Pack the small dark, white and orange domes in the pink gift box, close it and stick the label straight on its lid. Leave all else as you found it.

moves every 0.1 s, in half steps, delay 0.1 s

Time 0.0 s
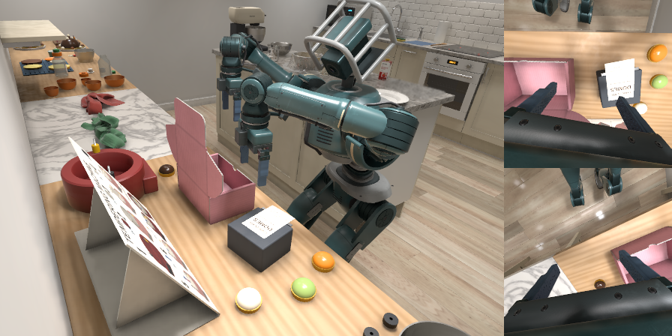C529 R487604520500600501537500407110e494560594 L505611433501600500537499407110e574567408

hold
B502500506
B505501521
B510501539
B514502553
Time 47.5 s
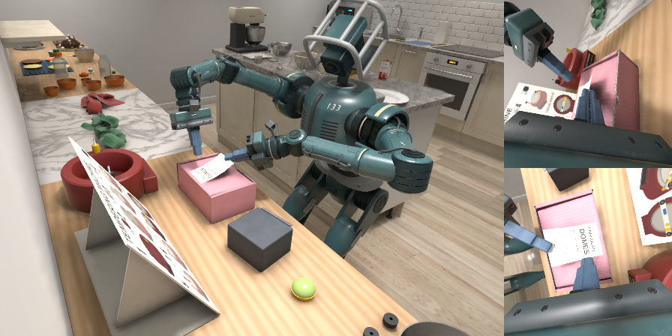C529 R468618467519594472418500443000e479575554 L485622470408536514538588527000e593594413

R543542481 L504522504
R527536490 L503518503
R514520497 L501510501
R506508500
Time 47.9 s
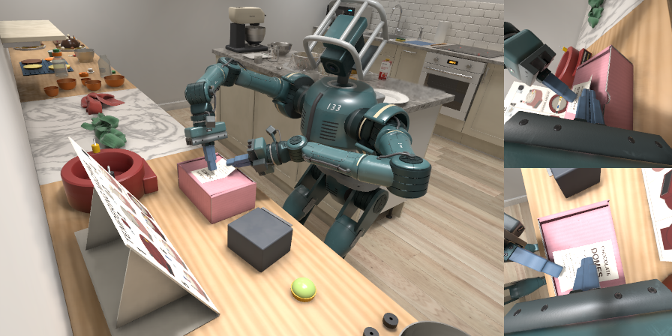C529 R478626461519594472418500442000e480576551 L486626470408536514538588527000e592596413

hold
hold
hold
R499508501
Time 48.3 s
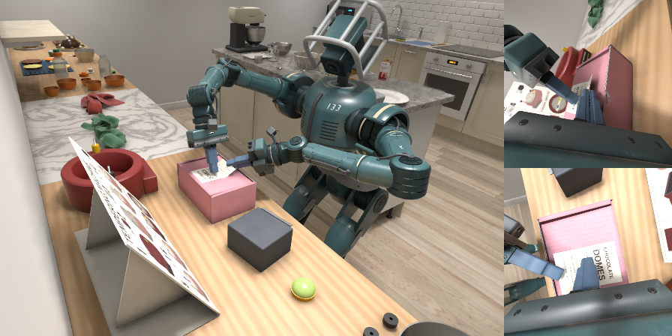C529 R479627461520594472418500443000e480576551 L486627470408535514538589527000e593597413

R500516500 L500500500500500497510
L500500500500500497509
R500508500 L500494500500500500500
L507492504
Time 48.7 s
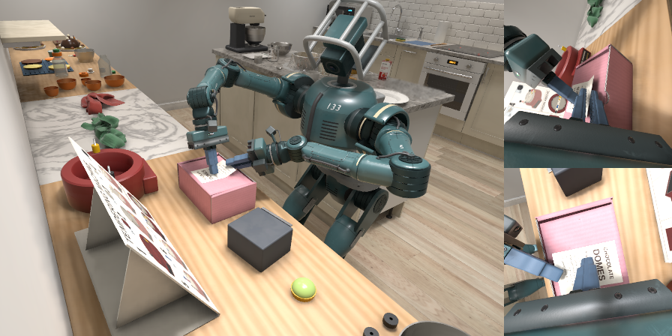C529 R479628461519594472418500443000e479576552 L486627470408537514539588527008e592596413

L514490509
L517488511
L520486514
L524484516
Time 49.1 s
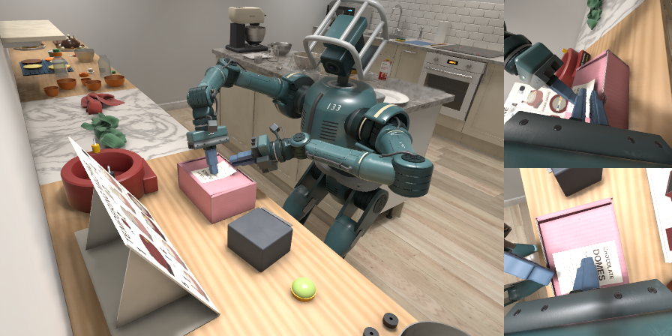C529 R479628461519594472418500443000e479576552 L489624472408536514539588527009e593596413

L527484513500500500540
R497500497 L524482493500500500540
R492492494 L523480472500500500540
R473492481 L530474448500500500540e572480496
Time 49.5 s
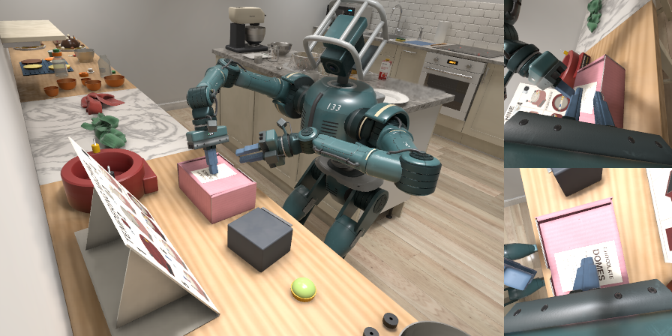C529 R479628461520594472418500443000e479577551 L494621474408536514539588527021e597594412

R461498471 L540466432500500500540e593478501
R468508476 L547460420e610480507
R486514489 L547458417
L546456421
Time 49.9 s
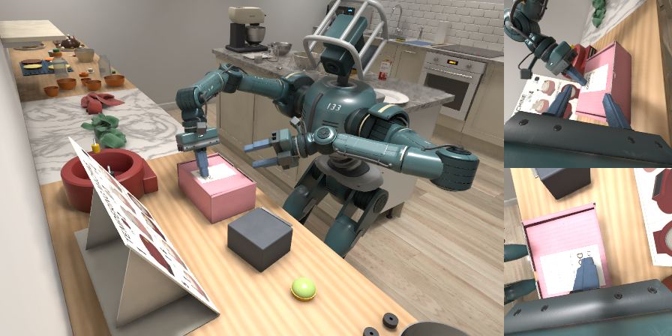C529 R472628456520594472418500442000e482579545 L503613458408536514539588527062e616590412

R497508500 L540462430
R499502501 L530474445
R506494506 L520482461
R530488521 L510490479
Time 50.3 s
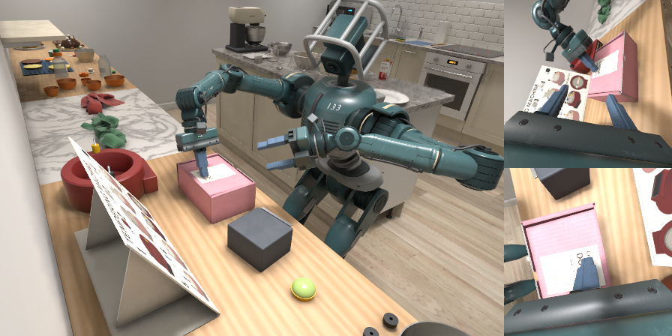C529 R472628456520594472418500442000e482580545 L511606445408536514538588527070e633591416

R555488539
R569500547
R565512546
R542516529 L500502500
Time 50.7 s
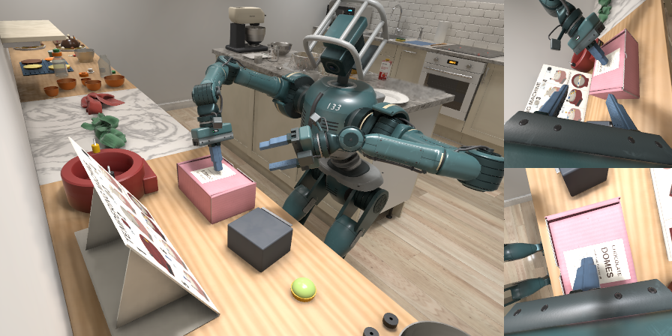C529 R484627465519594472418500443000e479575554 L512605443408536514539588527070e635592416

R517514511
hold
R501508501
hold
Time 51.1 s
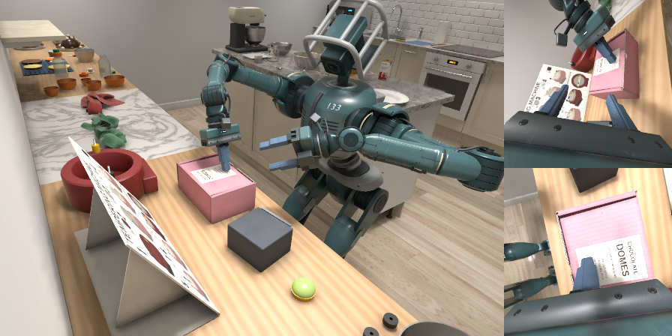C529 R487629467519594472418499443000e477574559 L512605443408536514539588527070e635592416

hold
R501486501e506490497
R500466506501500499540e508480503
R488450525500500500540
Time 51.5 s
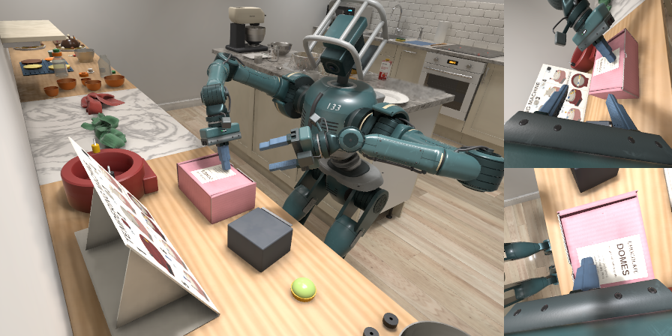C529 R487627468519594472418500443000e478573559 L512605443408536514539588527070e635592416

R478450555500500500540
R468458579500500500540
R462468593500500500540
R464474592501500499540
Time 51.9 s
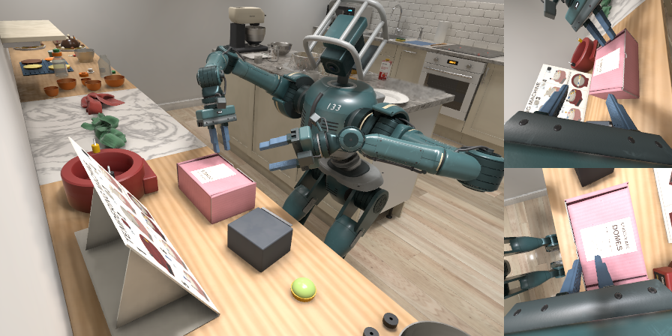C529 R482617480519594472418499443030e477569569 L512605443408536514539588527070e635592416

R467476583501498499536
R474482565e501498558
R481488547500500500500
R490494524
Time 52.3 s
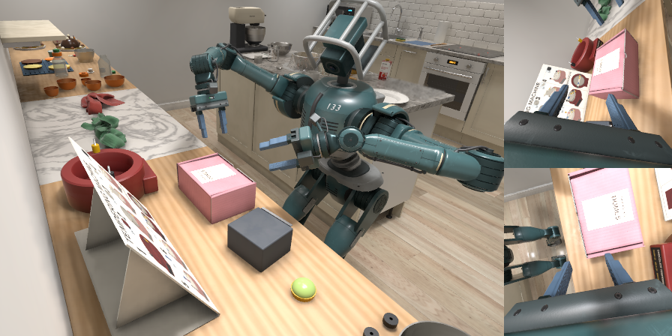C529 R476613496520594472418500442066e475569585 L512605443408536514539588527070e635592416

hold
hold
hold
hold
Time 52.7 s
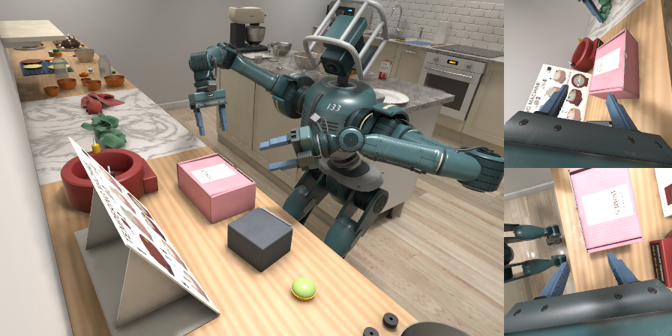C529 R475612498520594472418500442070e475569588 L512605443408536514539588527070e635593416

hold
hold
hold
hold
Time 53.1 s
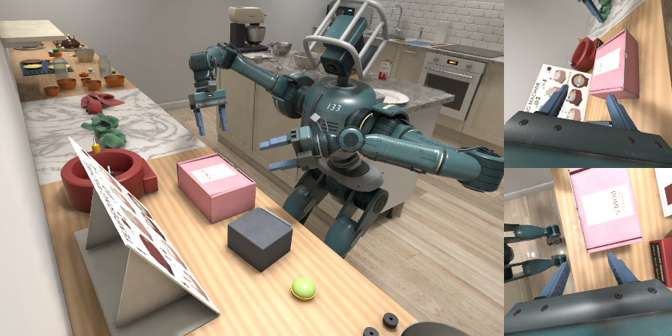C529 R475612498520594472418500443070e475569588 L512605443408536514539588527070e635593416

hold
hold
hold
hold
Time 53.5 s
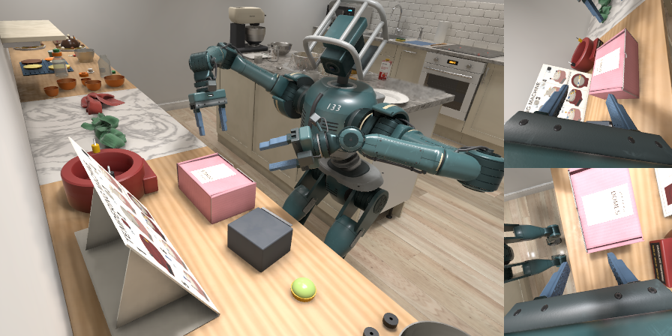C529 R475612498520594472418500443070e475569588 L512605443408536514539588527070e635593416

done
